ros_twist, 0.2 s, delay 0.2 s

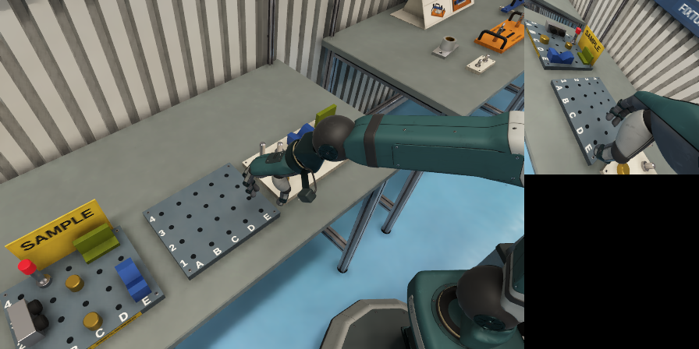R 479 -213 144, 0 0 -100, 87 -49 0, 47, tips 15 16 124, 24 77 125, 6 78 125. Base. Camera 504 227 733, -2 -65 -76, -100 3 1

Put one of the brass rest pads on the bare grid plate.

twist: {linear: {x: -0.077, y: -0.196, z: -0.039}, angular: {x: 0.00, y: -0.04, z: -0.43}}
gripper: {position: 0.048}
thumb: {thumb_x: 0.000, thumb_y: 0.000, thumb_z: 0.000}
index: {index_x: 0.000, index_y: 0.000, index_z: 0.000}
middle: {middle_x: 0.000, middle_y: 0.000, middle_z: 0.000}
cmd_vel: {linear: {x: 0.000, y: 0.000}, angular: {z: 0.00}}
